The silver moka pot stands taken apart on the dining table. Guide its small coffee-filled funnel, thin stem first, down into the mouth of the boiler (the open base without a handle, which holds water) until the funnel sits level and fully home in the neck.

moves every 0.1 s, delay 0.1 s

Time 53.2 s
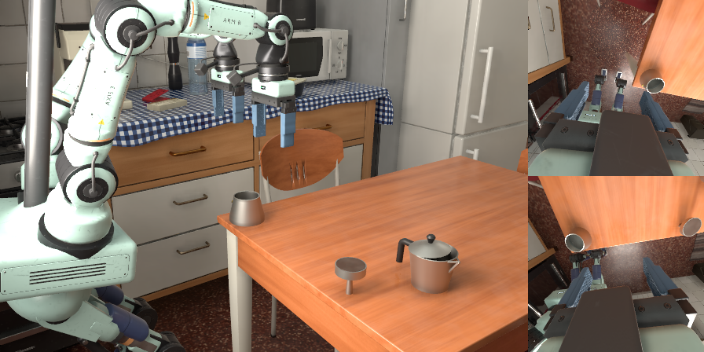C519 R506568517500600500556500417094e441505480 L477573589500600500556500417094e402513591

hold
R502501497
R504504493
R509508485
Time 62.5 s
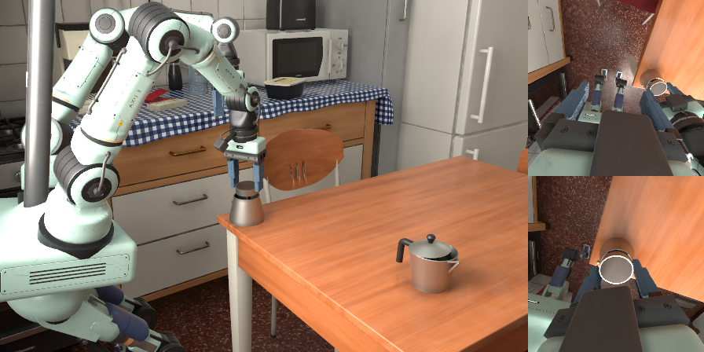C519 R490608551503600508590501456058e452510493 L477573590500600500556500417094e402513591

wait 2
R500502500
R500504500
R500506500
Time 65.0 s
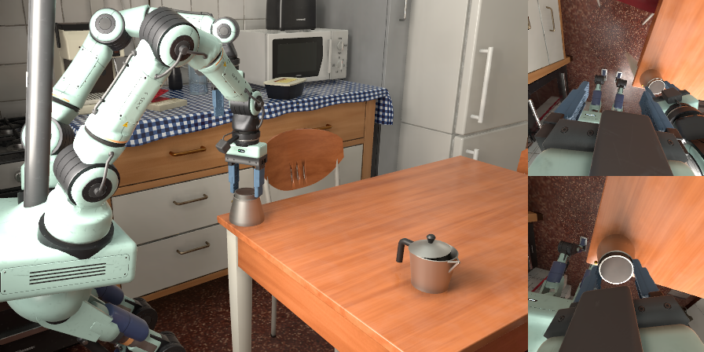C519 R490612550499600499590500456058e456512498 L477573589500600500556500417094e402513591

hold
R500501500500500500510
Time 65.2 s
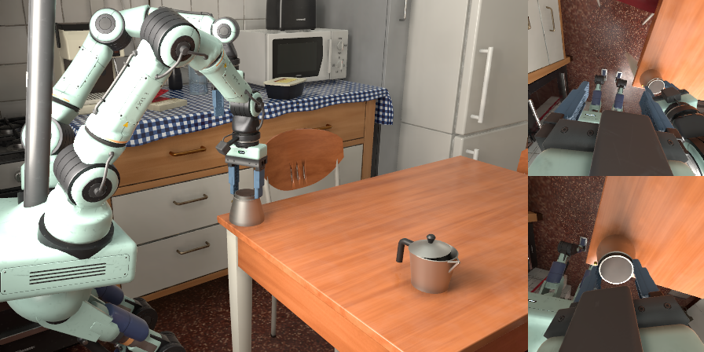C519 R490613550499600499590500456058e457513498 L477573590500600500556500417094e402513591

R500501500500500500509
hold
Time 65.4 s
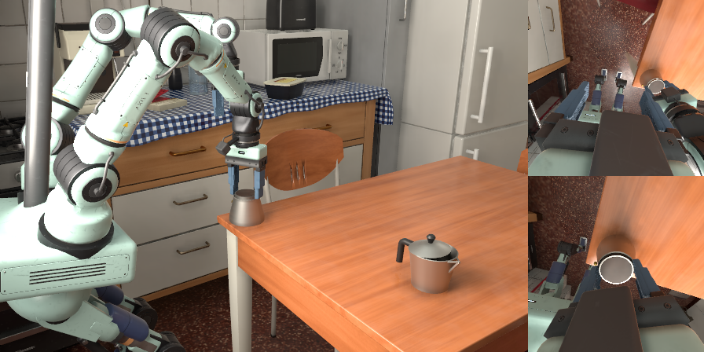C519 R490613550499600499590500456069e457513498 L477573589500600500556500417094e402513591

hold
hold
R500496500
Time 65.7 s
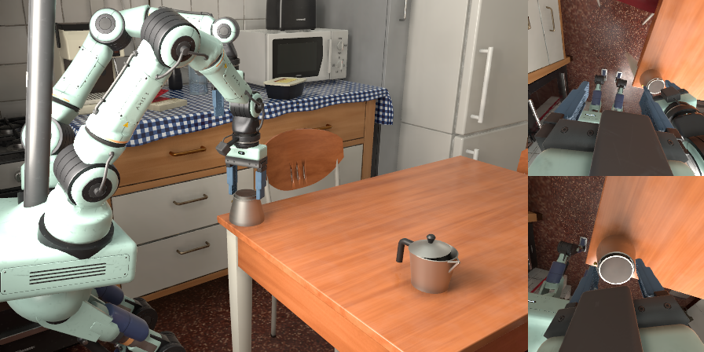C519 R490613550499600499590500456068e457513498 L477573590500600500556500417094e402513591

R500491500501500499500
R500490500501500499497
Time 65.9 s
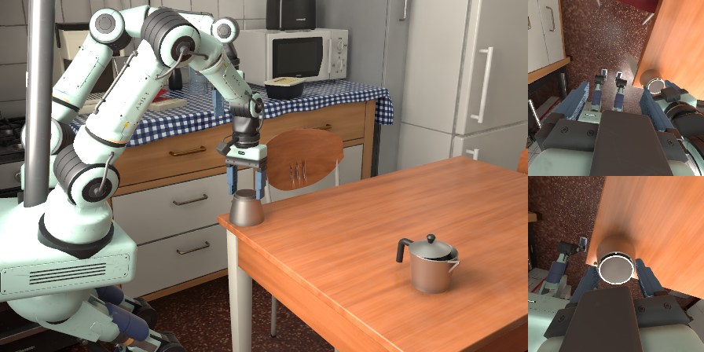C519 R490613550499600499590500456067e457513498 L477573590500600500556500417094e402513591

R500493500
R500496500
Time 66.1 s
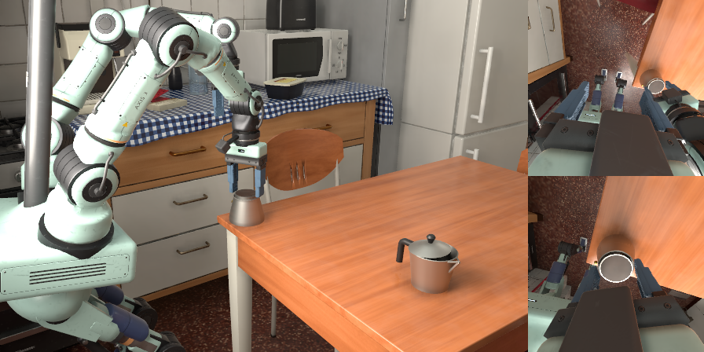C519 R490611550500600499590500456064e456512497 L477573590500600500556500417094e402513591

R500498500501500500500
R500499500
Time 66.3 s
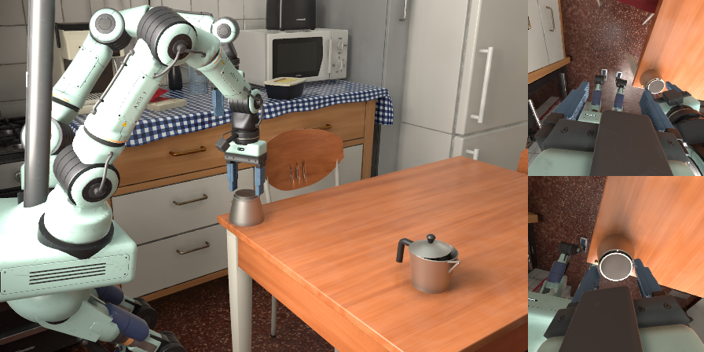C519 R490611550500600500590500456064e455512497 L477573589500600500556500417094e402513591

R500500500500500500489
hold
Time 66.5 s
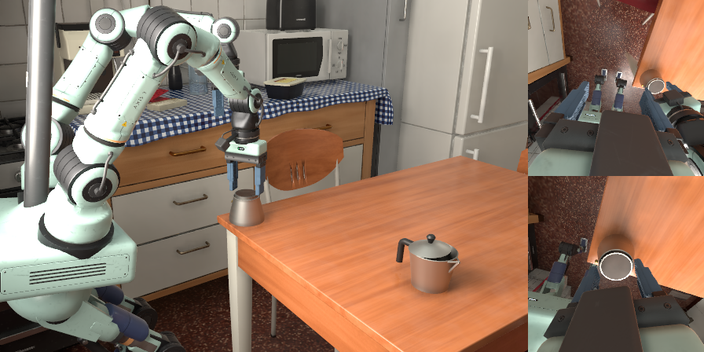C519 R490610550500600500590500456064e455512497 L477573590500600500556500417094e402513591

hold
R500503500
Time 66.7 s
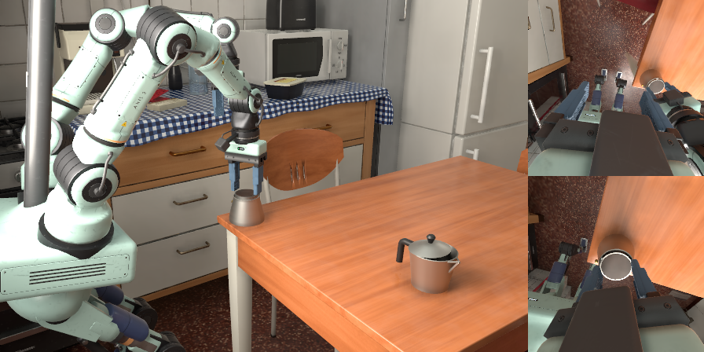C519 R490610550500600500590500456053e455512497 L477573589500600500556500417094e402513591

R500505500
R500507500
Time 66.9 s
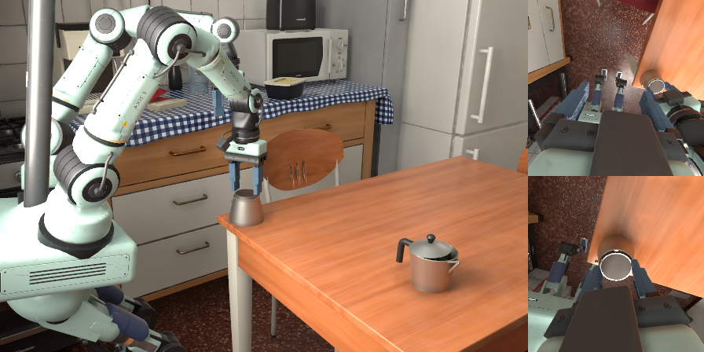C519 R490611550500600500590500456053e455512497 L477573590500600500556500417094e402513591

R500508500
R500508500
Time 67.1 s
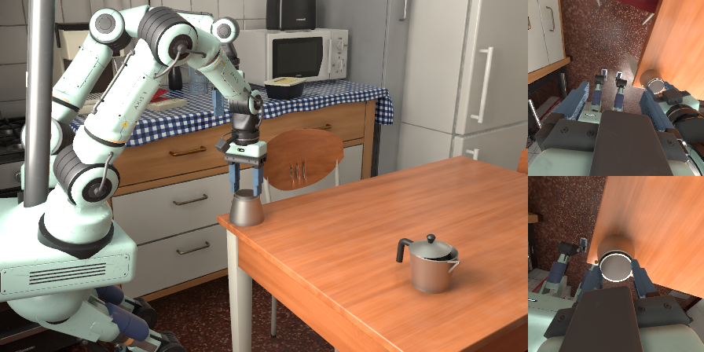C519 R490612550500600500590500456053e456512497 L477573589500600500556500417094e402513591

R500508500
R500508499
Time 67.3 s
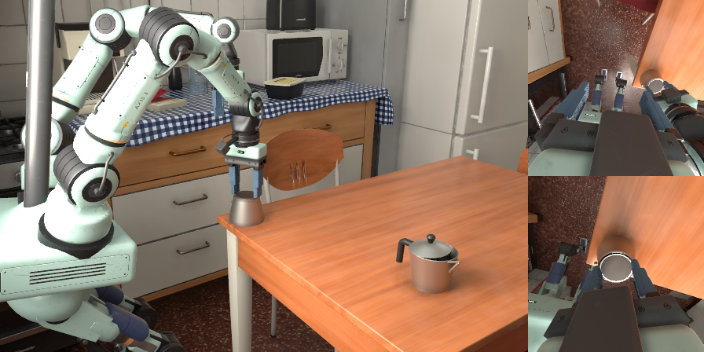C519 R490613550500600500590500456053e456512498 L477573590500600500556500417094e402513591

R500509499
R500509499
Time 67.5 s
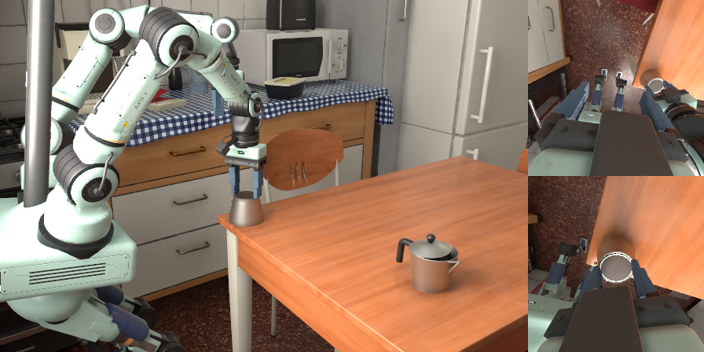C519 R490613550500600500590500456053e456512498 L476573589500600500556500417094e402513591

hold
hold
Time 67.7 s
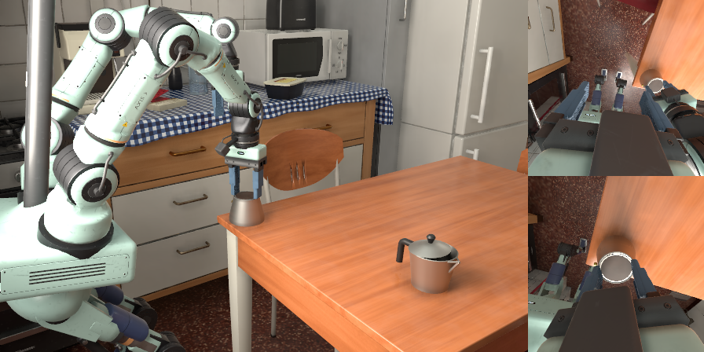C519 R490613550500600500590500456053e456512498 L476573589500600500556500417094e402513591

R500504500
R500499500
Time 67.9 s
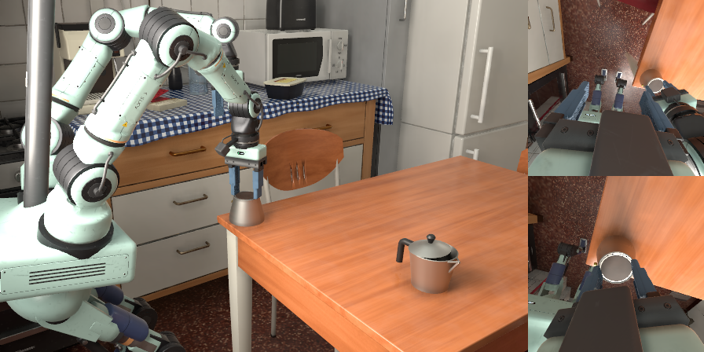C519 R490613550500600500590500456053e456512498 L476573589500600500556500417094e402513591

R500489500
R500476500500500500540
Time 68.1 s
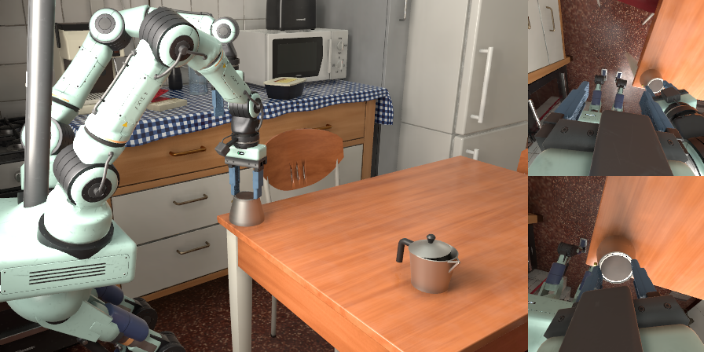C519 R490613550500600500590500456053e456512498 L476573589500600500556500417094e402513591

R500461501
R500453501
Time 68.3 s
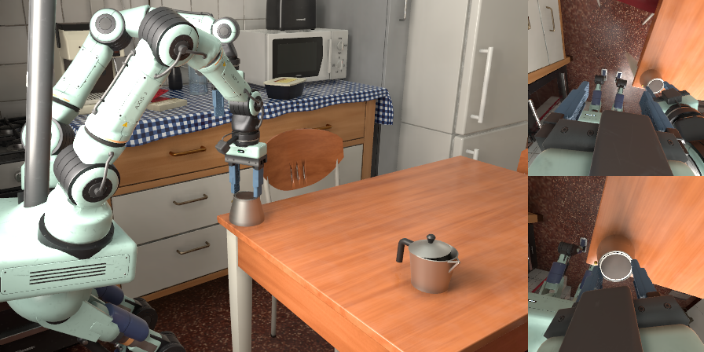C519 R490611550500600500590500456057e455512497 L477573590500600500556500417094e402513591

R500454500
R500458500
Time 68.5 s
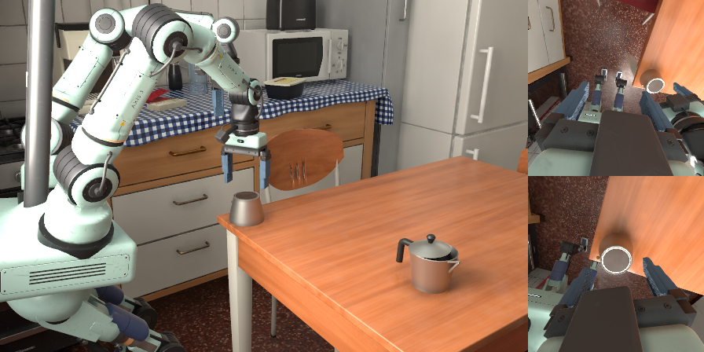C519 R490604550500600500590500456093e453510495 L477573589500600500556500417094e402513591

R500468500
R500478500
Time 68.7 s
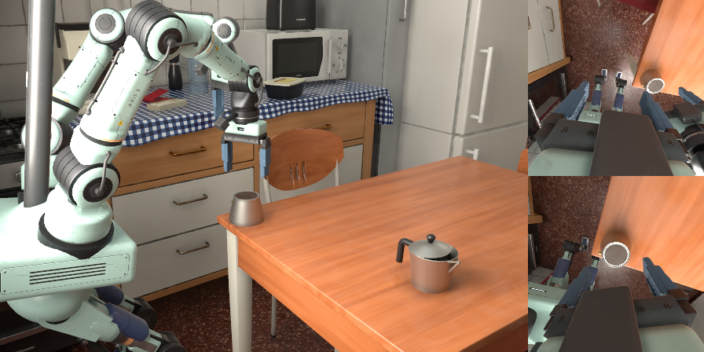C519 R490597550500600500590500456093e451509493 L477573590500600500556500417094e402513591

R500488500
hold
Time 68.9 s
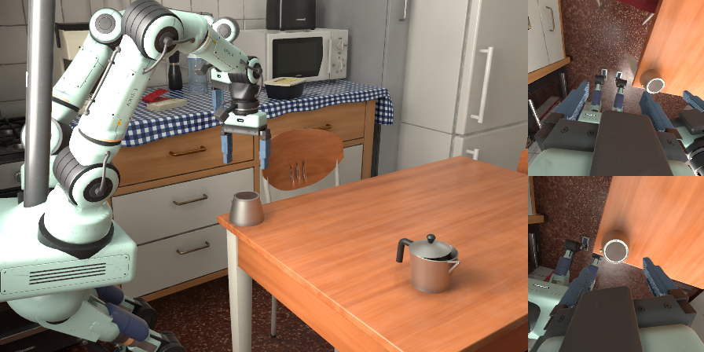C519 R490592550500600500590500456093e449508492 L477573589500600500556500417094e402513591

hold
R500499500
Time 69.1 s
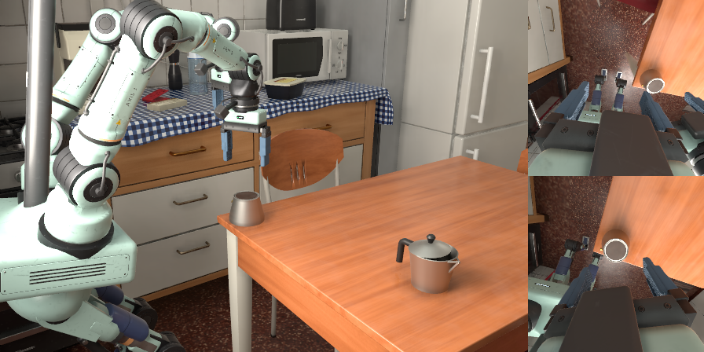C519 R490591550500600500590500456093e449508492 L477573590500600500556500417094e402513591

hold
hold
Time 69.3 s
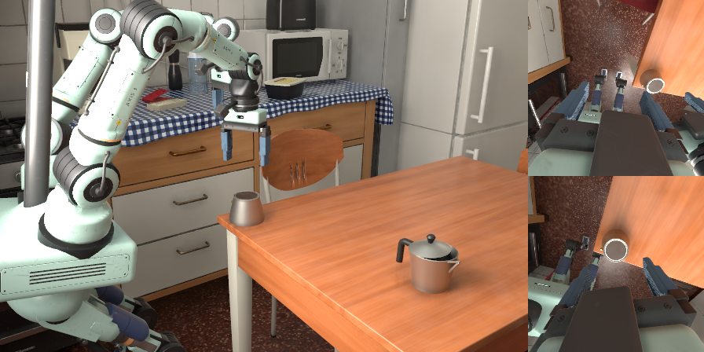C519 R490591550500600500590500456093e449508492 L477573589500600500556500417094e402513591

hold
hold
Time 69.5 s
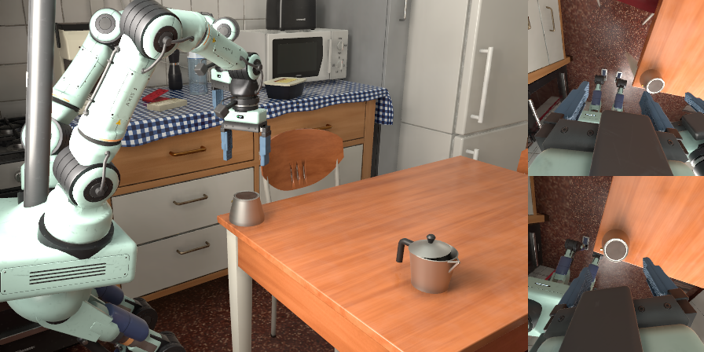C519 R490591550500600500590500456093e449508492 L477573590500600500556500417094e402513591

hold
hold
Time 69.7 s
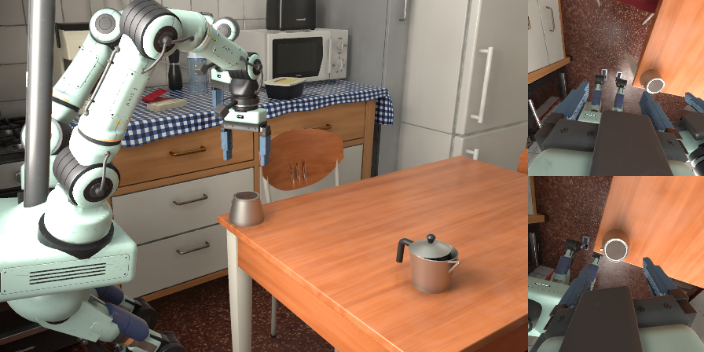C519 R490591550500600500590500456093e449508492 L477573590500600500556500417094e402513591

hold
hold
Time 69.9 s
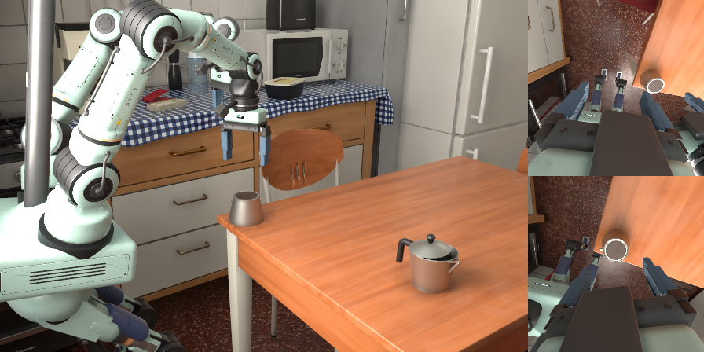C519 R490591550500600500590500456093e449508492 L477573590500600500556500417094e402513591

done
